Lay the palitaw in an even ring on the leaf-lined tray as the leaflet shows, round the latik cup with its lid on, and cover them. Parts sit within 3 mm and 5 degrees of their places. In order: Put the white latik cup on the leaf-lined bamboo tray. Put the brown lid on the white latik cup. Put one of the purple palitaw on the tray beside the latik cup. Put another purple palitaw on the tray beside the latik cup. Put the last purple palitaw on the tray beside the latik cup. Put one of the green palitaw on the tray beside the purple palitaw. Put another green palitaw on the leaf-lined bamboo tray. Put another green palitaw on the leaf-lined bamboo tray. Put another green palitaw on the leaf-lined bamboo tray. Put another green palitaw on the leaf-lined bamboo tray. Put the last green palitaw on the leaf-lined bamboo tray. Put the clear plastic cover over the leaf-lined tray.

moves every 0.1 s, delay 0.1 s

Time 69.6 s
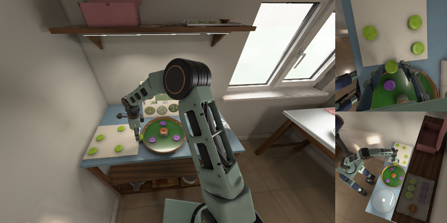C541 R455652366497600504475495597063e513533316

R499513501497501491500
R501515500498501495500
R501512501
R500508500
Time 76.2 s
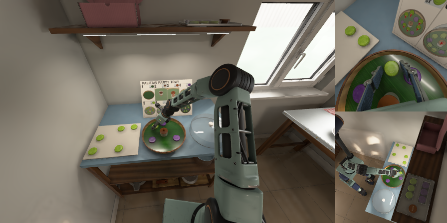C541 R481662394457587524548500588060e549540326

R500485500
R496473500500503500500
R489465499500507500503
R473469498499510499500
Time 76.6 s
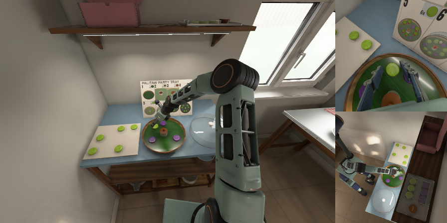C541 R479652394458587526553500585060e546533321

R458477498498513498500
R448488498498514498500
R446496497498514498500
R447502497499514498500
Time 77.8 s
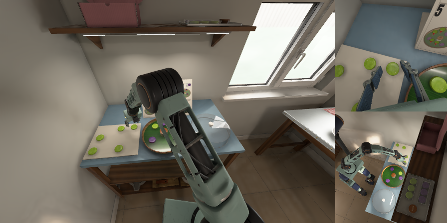C541 R440653392474590535581500559063e499536311

hold
R500500500
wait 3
R500504500
R500509500
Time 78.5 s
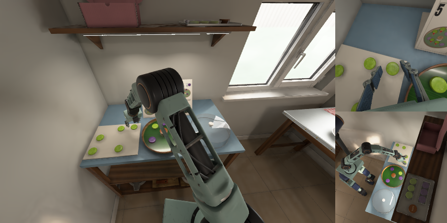C541 R440654392474590535581500559063e498537311

R500514500
R501516500
R501513500
R500508500
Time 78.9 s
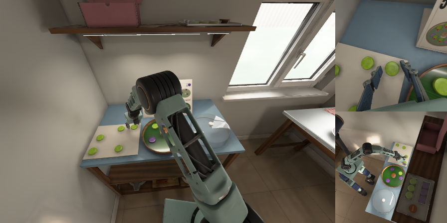C541 R441660392474590535581500559063e497540313

R500503500
hold
R500500500500500500484
hold
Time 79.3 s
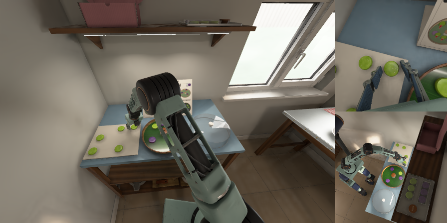C541 R441661392474590535581500559063e497540313

hold
hold
hold
hold
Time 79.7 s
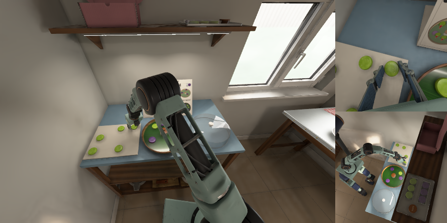C541 R441661392474590535581500559049e497540313

hold
hold
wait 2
R500495500
R501489499
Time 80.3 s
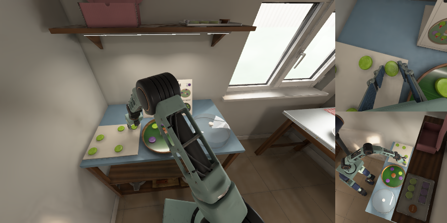C541 R441661392474590535581500559047e497540313

R505480498500501500500
R511475496500503500500
R524477490500507500500
R536484485500510500500
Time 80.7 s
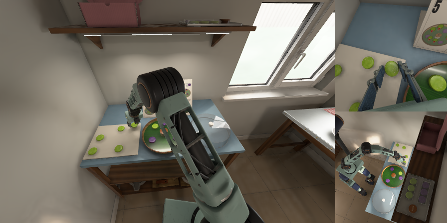C541 R444652391475590536583500556047e501532307

R542492483500511500500
R544499483499511499500
R543503484499510499500
R537506486500509500500
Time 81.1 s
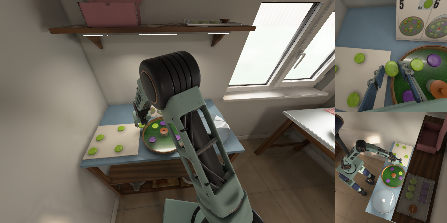C541 R463649383481590540591500542047e506523299

R528512489500508500500
R517515493499506499500
R508514497
R503510499500501499500
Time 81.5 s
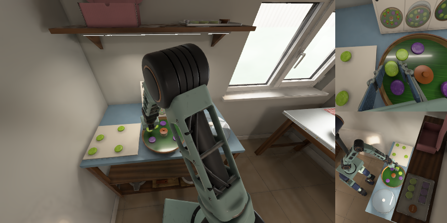C541 R473654379486590541595500532047e505523299

R501506499
hold
R500500500
hold
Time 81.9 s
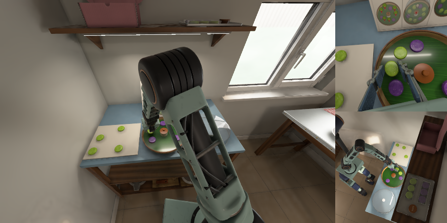C541 R474656379486590541595500532047e504524299

hold
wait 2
R500504500
R500508500
R500511500
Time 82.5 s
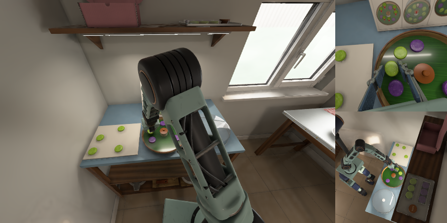C541 R474658379486590541595500532047e503525300

R500511500
R500508500
R500505500
hold
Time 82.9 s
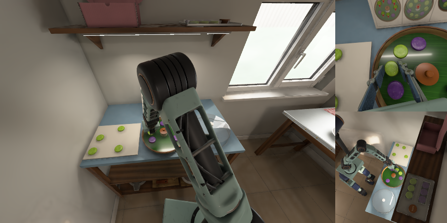C541 R474662379486590541595500532047e502527302

hold
R500500500
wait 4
R500500500500500500513
hold
hold
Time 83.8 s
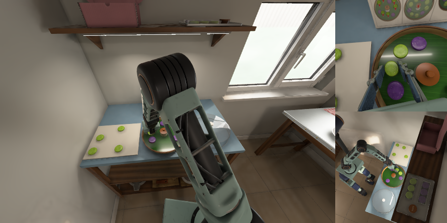C541 R474662379486590541595500532055e502527302

hold
hold
hold
R500494500
R499486499
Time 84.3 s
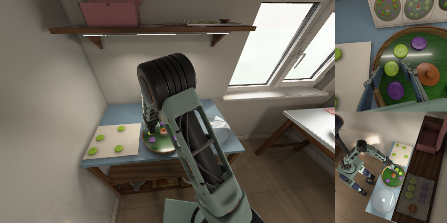C541 R474661379486590541595500532060e503526302

R493476495500497500500
R485471490500493500503
R473477482499489500500
R461487474499487500500
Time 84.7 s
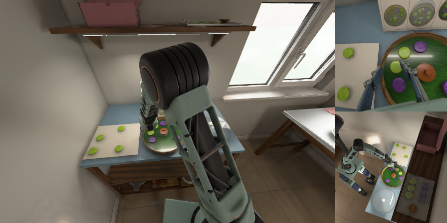C541 R467650374482590540591500541063e506521296

R456494471500485500500
R454498469500485500500
R455500469499485500500
R455500470499485499500
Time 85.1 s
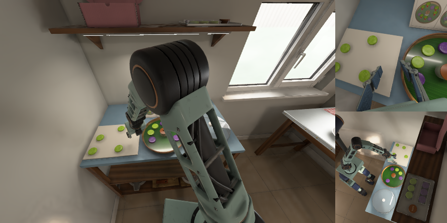C541 R447649361474590534580500560063e503520291

R456500471500486500500
R459502472500487500500
R466506476499488500500
R475508483499491501500
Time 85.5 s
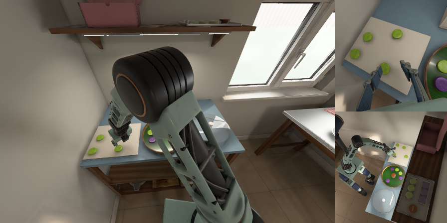C541 R430650349469591528566499575063e497522290

R486509492500495501500
R494510496
hold
R501502500
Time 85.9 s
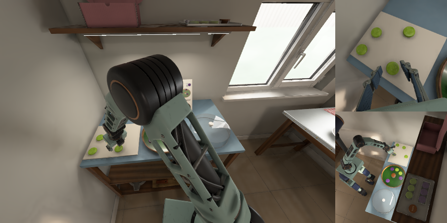C541 R426653347467591526562500578063e495525291

hold
hold
hold
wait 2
R500504501
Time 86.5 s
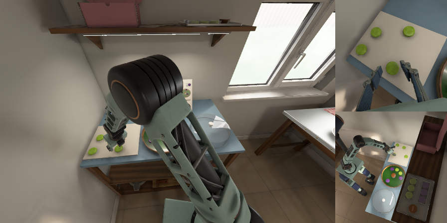C541 R426653347467591526563500578063e495524292

R500509501
R500514501
R500516500
R500513500
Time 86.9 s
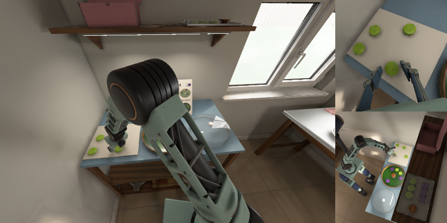C541 R426659347467591526563500578063e493527294

R500508500
R500503500
hold
hold
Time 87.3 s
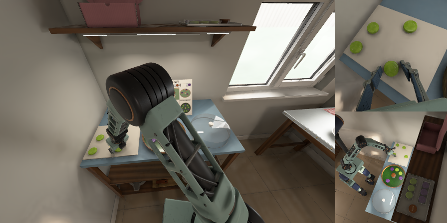C541 R426661347467591526563500578063e492529294

R500500500500500500484
hold
hold
hold
hold
